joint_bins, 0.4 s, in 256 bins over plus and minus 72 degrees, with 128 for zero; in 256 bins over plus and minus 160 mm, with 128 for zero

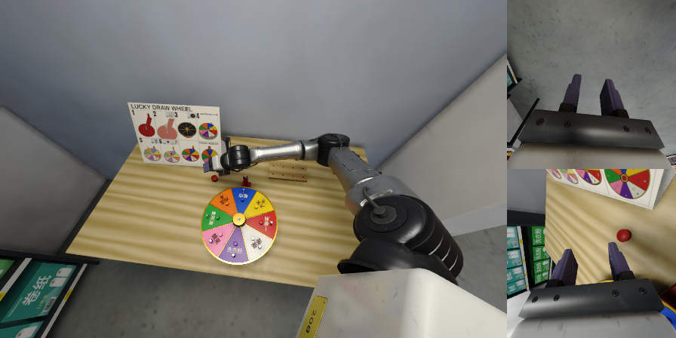R joints 34 56 -50 108 -143 45 -93, 568 -292 141, 70 25 -67, -33 -72 -61, 52. L joints 79 74 -97 131 76 -79 -1, 360 330 187, 0 0 -100, -86 -51 0, 34. Torso joints 421. Base. Head -56 57. Camera 199 -58 737, 31 -46 -83, -83 -56 0

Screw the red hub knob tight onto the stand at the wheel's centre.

157 109 105 89 162 169 63 140 128 128 128 128 128 128 128 92 128 128 128 128 128 128
